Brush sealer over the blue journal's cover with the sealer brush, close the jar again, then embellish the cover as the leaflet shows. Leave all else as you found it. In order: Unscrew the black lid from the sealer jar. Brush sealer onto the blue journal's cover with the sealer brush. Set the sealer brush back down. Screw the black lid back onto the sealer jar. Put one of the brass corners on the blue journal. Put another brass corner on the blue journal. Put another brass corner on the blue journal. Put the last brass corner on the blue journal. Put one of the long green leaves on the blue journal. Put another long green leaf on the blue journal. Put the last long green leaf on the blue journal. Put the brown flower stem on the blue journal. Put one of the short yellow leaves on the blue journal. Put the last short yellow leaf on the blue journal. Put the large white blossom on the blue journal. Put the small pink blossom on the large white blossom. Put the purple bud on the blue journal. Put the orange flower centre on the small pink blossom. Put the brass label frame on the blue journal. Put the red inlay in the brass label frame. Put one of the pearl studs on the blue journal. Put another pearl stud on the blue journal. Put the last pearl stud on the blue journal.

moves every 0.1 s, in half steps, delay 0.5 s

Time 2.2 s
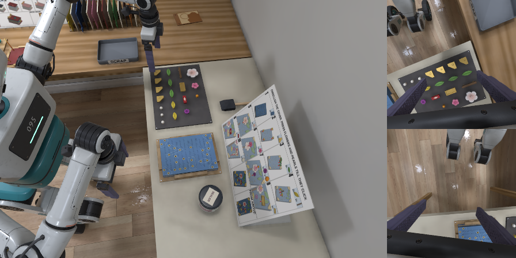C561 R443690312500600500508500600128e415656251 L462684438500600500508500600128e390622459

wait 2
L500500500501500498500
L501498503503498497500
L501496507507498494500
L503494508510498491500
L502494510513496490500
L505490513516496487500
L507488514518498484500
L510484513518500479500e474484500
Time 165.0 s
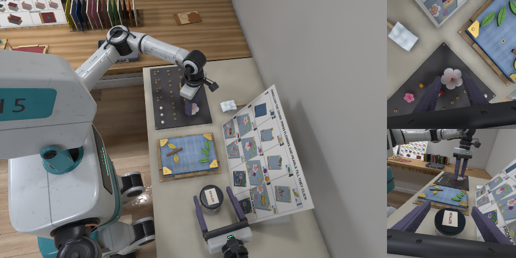C561 R519699301473531591596500528105e481670190 L502710383500600501454500411053e439651424

L500518439
L501530472
L500522491
hold
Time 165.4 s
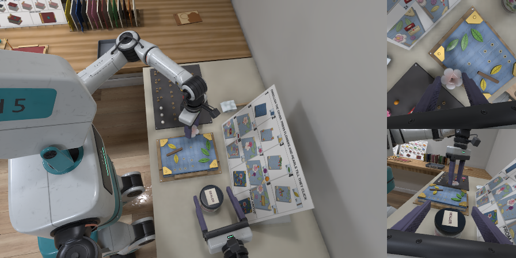C561 R519699301474531591596500528105e481670190 L502710360500600501455500411053e449648413

L500500500
hold
hold
L500508500
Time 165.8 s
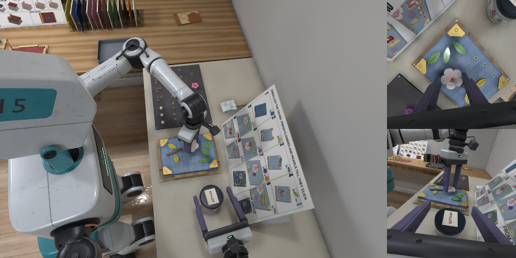C561 R519699301474531591596500528105e481670190 L502714352500600500455500411053e453649409

L498516499
L498520499
L498524499
hold
hold
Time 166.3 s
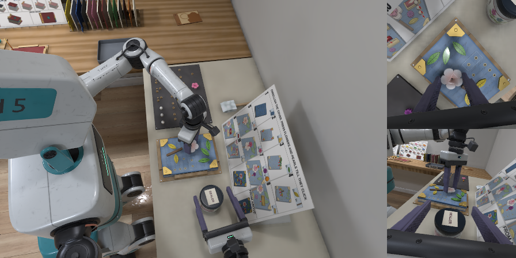C561 R519699301474531591596500528105e481670190 L502715352500600500455500411053e453650409

L497518501
L497512501
hold
hold
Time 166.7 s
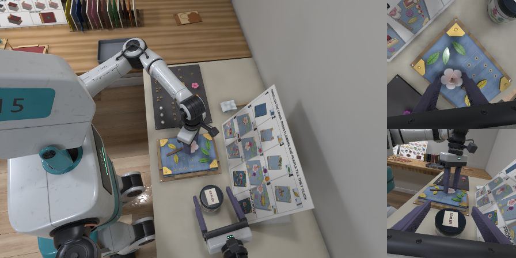C561 R519699301474531591596500528105e481670190 L502716352501600500455500411053e453650409

L499508502
L500504500
L504498500
hold
L504498502
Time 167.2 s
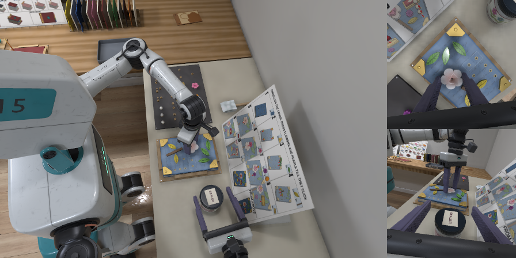C561 R519699301474531591596500528105e481670190 L502716352501600500455500411053e453650409

L503498503
hold
L500498504
L499498502
L498498499
L499498497
L500498496
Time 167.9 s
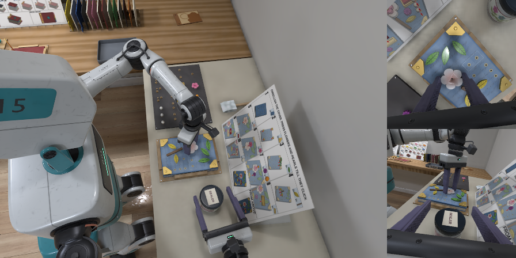C561 R519699301474531591596500528105e481670190 L502717352500600500455500411053e453651409

L502498496
L503498497
L504498500
hold
L504498502
L502500501
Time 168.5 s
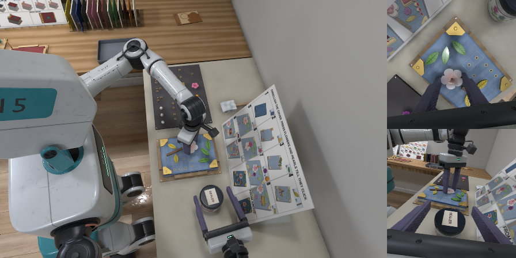C561 R519699301474531591596500528105e481670190 L502717352500600500455500411053e453651409

L502502501
L502504501
hold
hold
L500500500
hold
hold
hold
L500500500500500500514
L500500500500500500506
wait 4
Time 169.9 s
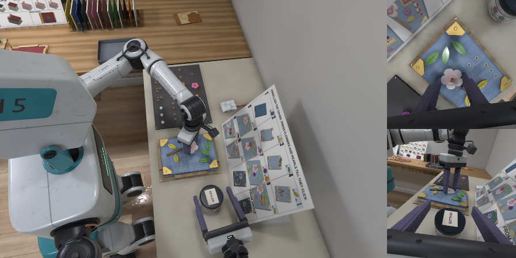C561 R519699301474531591596500528105e481670190 L502717352500600500455500411053e453651409

hold
hold
L502492501
L501474503
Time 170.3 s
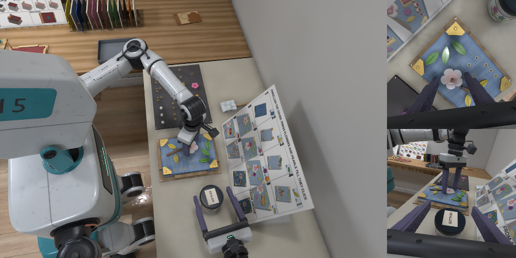C561 R519699301474531591596500528105e481670190 L502717352500600500455500411059e453651409

L502464516500500500484
L502470551
L505482583
L506492603
L506500612
L507502614
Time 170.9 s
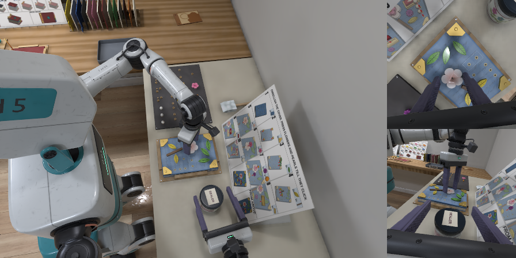C561 R519699301474531591596500528105e481670190 L502712353500600500455500411059e452649409

L507500614
L505500613
L505500613
L505500613
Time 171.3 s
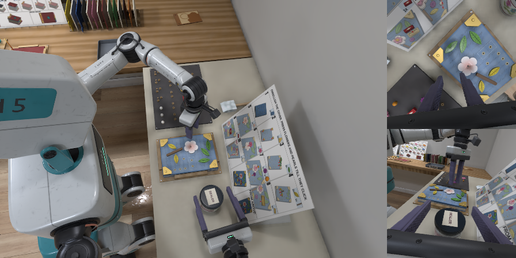C561 R519699301474531591596500528105e481670190 L503709371500600500455500411043e444650420

L508500612
L508502612e485498509
L506506607
L506512592
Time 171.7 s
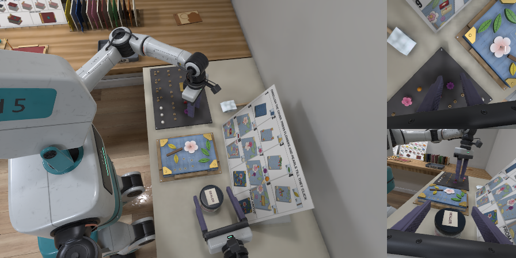C561 R519699301474531591596500528105e481670190 L505710396500600499455499411043e436652427

L505524570
L503532538
L501530513
L501518503
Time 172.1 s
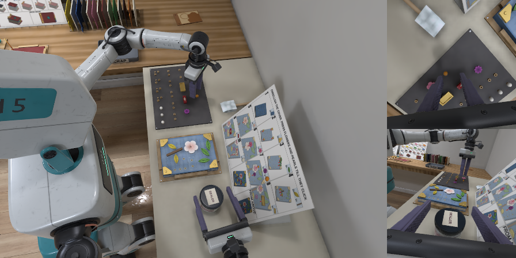C561 R519699301474531591596500528105e481670190 L506710421499600499455499411043e433653429

hold
hold
L498506499
L496514498500498500500
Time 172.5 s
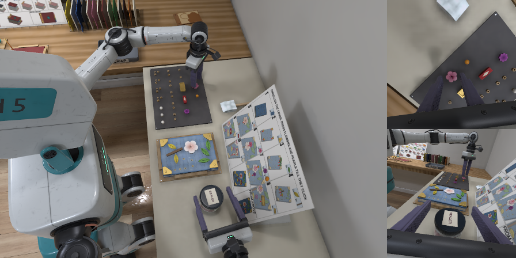C561 R519699301474531591596500528105e481670190 L507715433499600499455499411043e433656430

L496518498
L498516499500500500482
L500510500
hold
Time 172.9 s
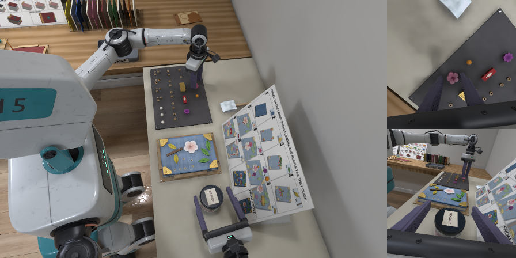C561 R519699301474531591596500528105e481670190 L507717434500600500455500411043e432656430

hold
hold
hold
L500496500501500498494
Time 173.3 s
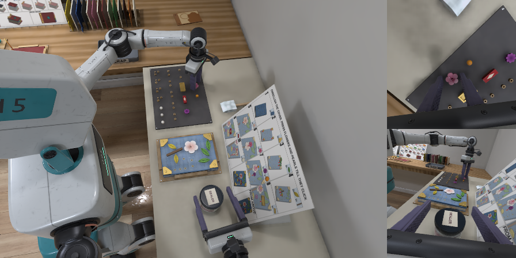C561 R519699301474531591596500528105e481670190 L506720433499600500456500410039e432658431

L500476500
L499456497
L499448478
L499452456
L498470423
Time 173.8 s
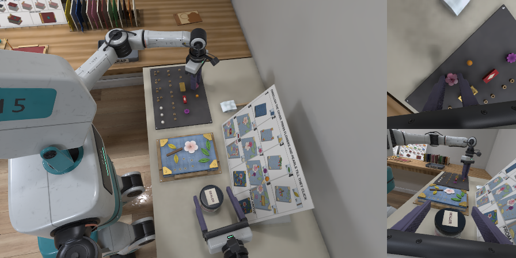C561 R519699301474531591596500528105e481670190 L506720433500600500455500410031e431658431

L495490395499500502500
L494500384
L494500384
L494500384e523490482
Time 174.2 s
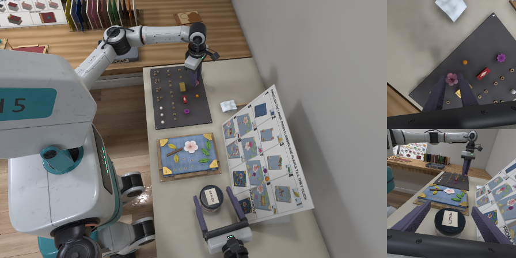C561 R519699301474531591596500528105e481670190 L506710429501600500455501410031e431654430

L494500384e531484474
L494500382
L494500382
L494500384
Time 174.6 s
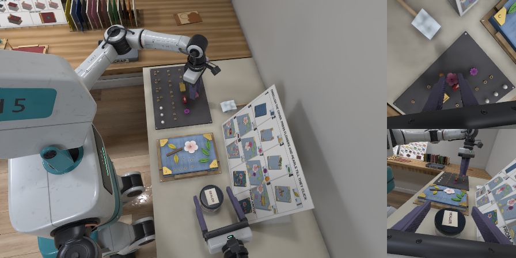C561 R519699301473531591596500528105e481670190 L505709405500600501456501410031e434652428

L495500387
L496502394
L495504406
L497514437
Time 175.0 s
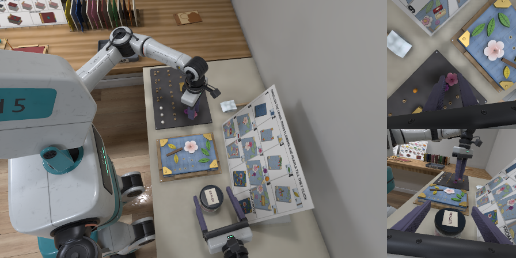C561 R519699301473531591596500528105e481670190 L503709376500600501456501410031e442649421

L500524470
L500520491
hold
L500500500
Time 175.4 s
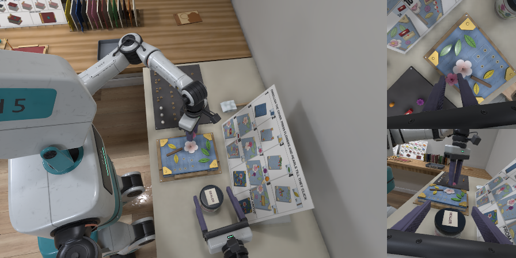C561 R519699301474531591596500528105e481670190 L502710354500600501455501410031e451648410

L500500500500502500500
hold
hold
L500508500
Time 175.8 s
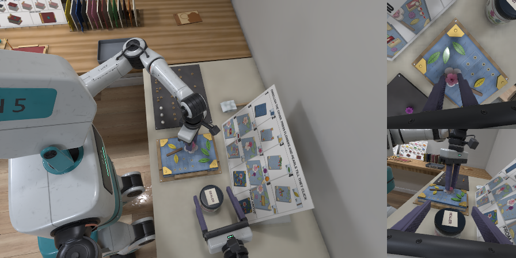C561 R519699301474531591596500528105e481670190 L502713352500600500456500410031e453649409

L501516498
L500520500
L500518500
L500516500
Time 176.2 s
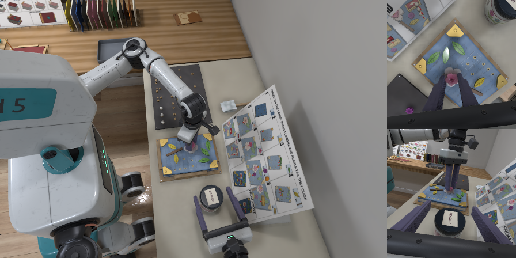C561 R519699301474531591596500528105e481670190 L502713352500600500455500411031e453649409

L500514500
L500508500
L500502500
hold
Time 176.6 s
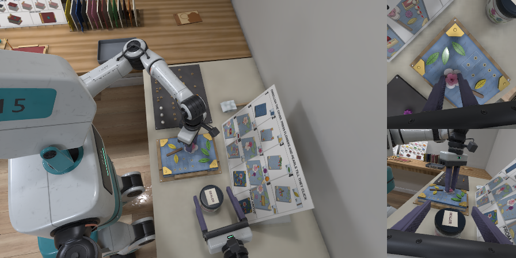C561 R519699301474531591596500528105e481670190 L502715351500600500455500411031e453651409

hold
L500502500500500500514
L500502500500500500507
hold
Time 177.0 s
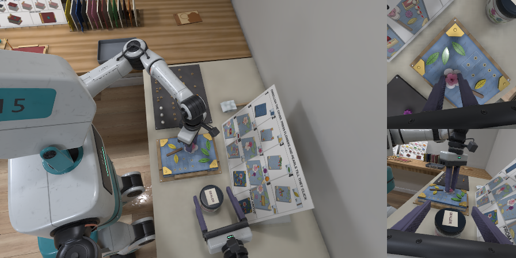C561 R519700301474531591596500528105e481670190 L502715351500600500455500411031e453651409

hold
hold
hold
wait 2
L500488504
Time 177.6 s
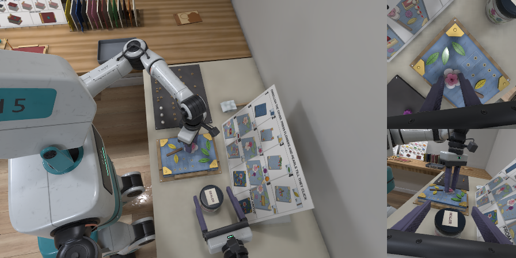C561 R519699301474531591596500528105e481670190 L502715351500600500455500411045e453651409

L500470511500498500500
L496466533500494500496
L493480567500490500500
L490494594500486500500
L489500606500484500506e445500557
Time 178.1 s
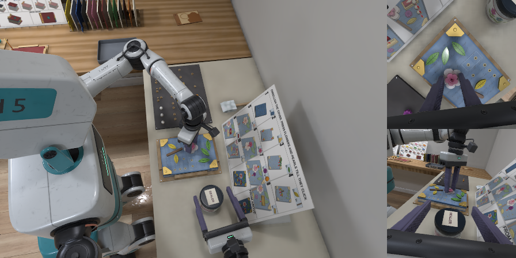C561 R519699301474531591596500528105e481670190 L502714352500600500455500411038e453650409

L490500609502484501500
L488498608502484501500
L489506600502484501500
L489518585500486500500
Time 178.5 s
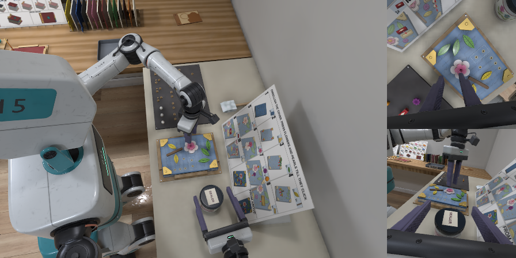C561 R519699301474531591596500528105e481670190 L501710365500600500461500408034e446649417

L494528559500490500500
L498534530
L499528508
L500514500502500501500
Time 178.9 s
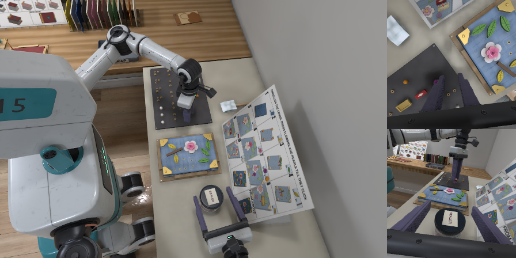C561 R519699301474531591596500528105e481670190 L498710388500600500473500404034e435650427

L500502500
hold
hold
L498508499
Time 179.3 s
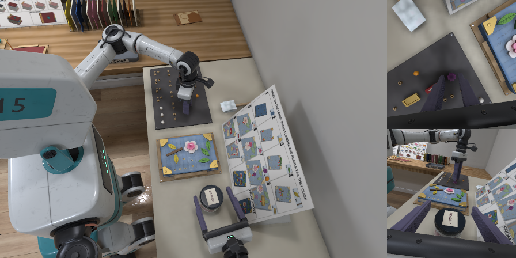C561 R519699301474531591596500528105e481670190 L497717396500600500477500403034e431654431

L497516501500498500500
L497518501
L498514499500500500483
L500510500
hold
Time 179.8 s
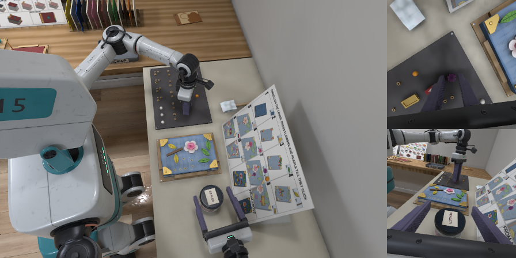C561 R519699301474531591596500528105e481670190 L497717396500600500477500403034e431654431

hold
hold
hold
L500496500500500500493
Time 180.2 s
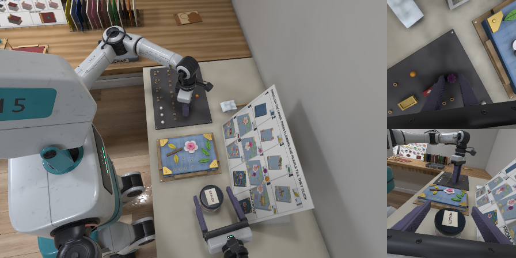C561 R519699301474531591596500528105e481670190 L497720396500600500478500402032e431656431

L500476500500500500504
L501456494
L499450471
L498456445
L498474414e534474471
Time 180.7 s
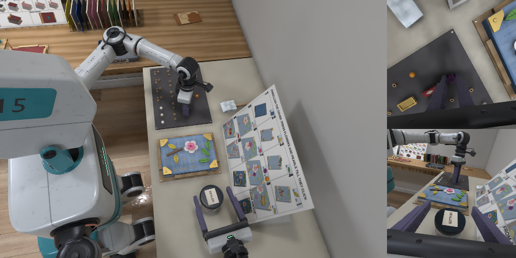C561 R519699301474531591596500528105e481670190 L497720396500600500478500402021e431656431

L497492392
L496500383
L497500381
L497500381
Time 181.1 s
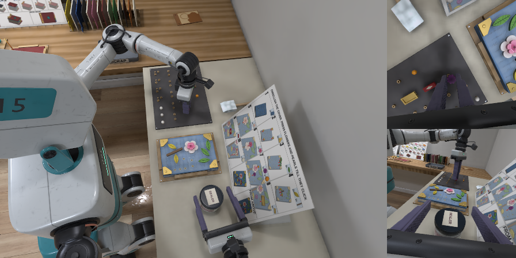C561 R519699301474531591596500528105e481670190 L497710388500600500478500402021e433651429

L496502383
L496504394498502499500
L497506411
L499518443
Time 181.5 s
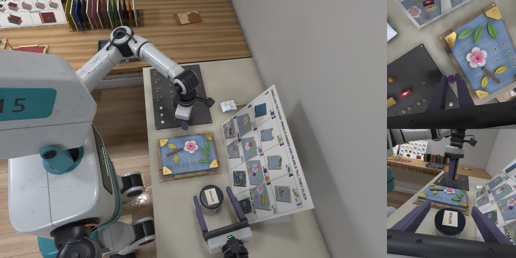C561 R519699301474531591596500528105e481670190 L496709366500600501478501402021e444648419

L500528474
L500522491
hold
hold
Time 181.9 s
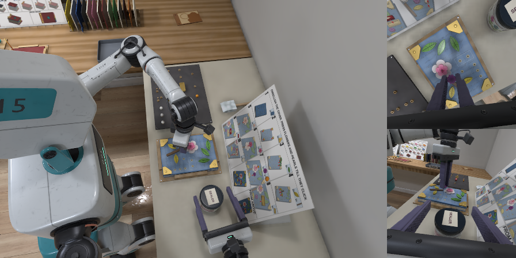C561 R519699301474531591596500528105e481670190 L495710343500600501477501403021e455646405

L501500503
hold
hold
L500508500
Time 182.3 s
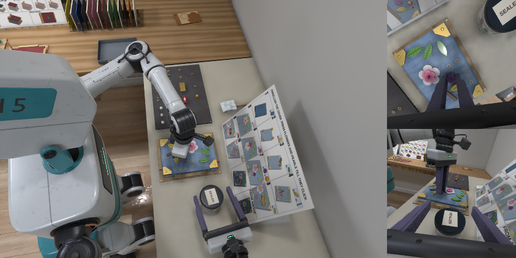C561 R519699301474531591596500528105e481670190 L495714339500600500477500403021e456648403

L502518501
L502520501e501500498
L500518500e500502500
hold
hold
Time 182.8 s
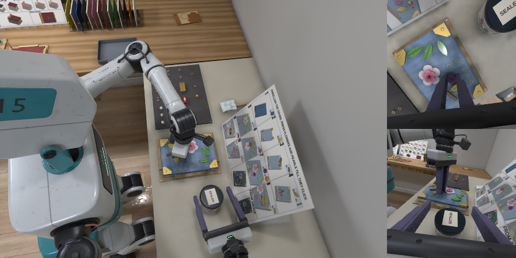C561 R519699301474531591596500528105e481670190 L495715339500600500477500403021e456648403

L501508503
L501502503
hold
hold
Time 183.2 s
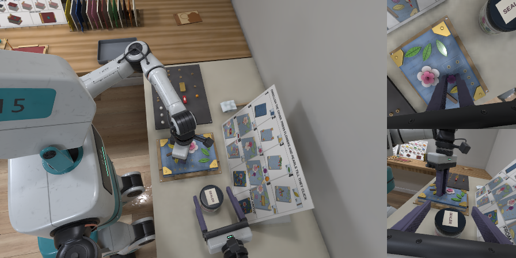C561 R519699301474531591596500528105e481670190 L495717339500600500477500403021e456649404

L502502501502500501514
L501502503502500501506
hold
hold
L500496500
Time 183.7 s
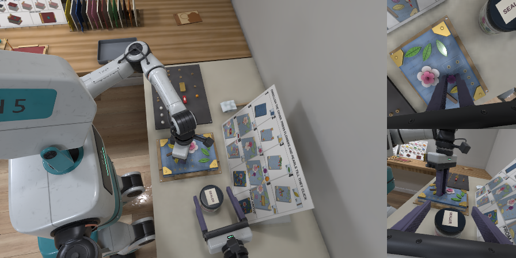C561 R519699301474531591596500528105e481670190 L495717339500600499477499403021e456649404

L500476500
L503460508500500500497
L507466538500502500500
L512480573500504500500
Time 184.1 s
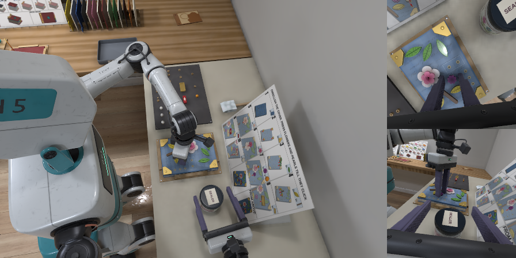C561 R519699301474531591596500528105e481670190 L495717339500600500477500403028e456649403

L515490596500504500500
L517496606500504500500
L519500611500506500500
L519502613500506500500
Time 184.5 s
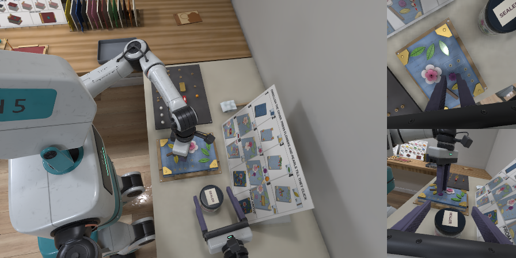C561 R519699301474530591596500528105e481670190 L496710345500600500476500403024e455646405

L518502610502506501500
L519500611
L519500611500504500500
L519500611501506498500e473504523
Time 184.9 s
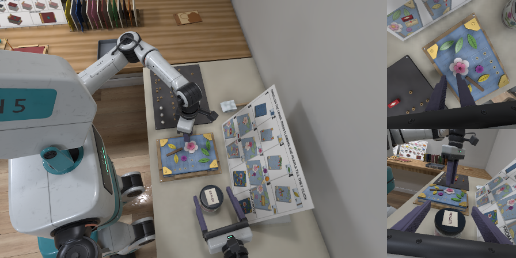C561 R519699301474531591596500528105e481670190 L500709365500600500473500404024e446649417

L519500611503506499500e480500515
L519500606503504499500e487502510
L516512594500504500500
L513524575500504500500
